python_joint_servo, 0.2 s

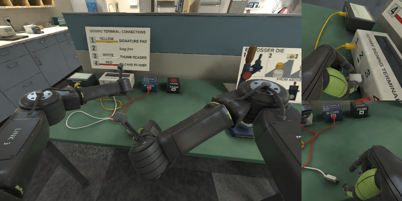R joints 97 6 -100 128 -135 101 -13, 381 79 59, 32 51 -80, 85 -53 0, 16, tips 15 25 124, 15 69 126, 6 44 74, -10 40 66, -22 39 59. L joints 88 26 -102 65 -145 79 -13, 724 285 36, 79 0 -62, 7 -99 9, 3, tips 10 -33 124, 16 -57 126, 7 -45 63, -10 -43 56, -22 -42 51. Torso joints 272. Base. Head 5 39. Camera 107 10 452, 77 7 -63, 9 -100 0
right.servo_j([1.694, 0.097, -1.745, 2.229, -2.364, 1.766, -0.235])
right.gripper.move(0.016)
right.move_thumb(0.015, 0.025, 0.124)
right.move_index(0.015, 0.069, 0.126)
right.move_middle(0.006, 0.044, 0.074)
right.move_ring(-0.010, 0.040, 0.066)
right.move_little(-0.022, 0.039, 0.059)
left.servo_j([1.535, 0.459, -1.775, 1.142, -2.525, 1.378, -0.234])
left.gripper.move(0.003)
left.move_thumb(0.010, -0.033, 0.124)
left.move_index(0.016, -0.057, 0.126)
left.move_middle(0.007, -0.045, 0.063)
left.move_ring(-0.010, -0.043, 0.056)
left.move_little(-0.022, -0.042, 0.051)
torso.move(0.272)
base.move(0.000, 0.000, 0.000)
head.move(0.094, 0.681)

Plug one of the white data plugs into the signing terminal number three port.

right.servo_j([1.694, 0.098, -1.746, 2.227, -2.365, 1.763, -0.236])
right.move_index(0.015, 0.069, 0.125)
right.move_middle(0.006, 0.043, 0.073)
right.move_little(-0.021, 0.039, 0.059)
left.servo_j([1.526, 0.379, -1.759, 1.019, -2.501, 1.419, -0.221])
left.gripper.move(0.000)
left.move_thumb(0.018, -0.061, 0.113)
left.move_index(0.022, -0.028, 0.112)
left.move_middle(0.007, -0.044, 0.063)
head.move(0.092, 0.681)
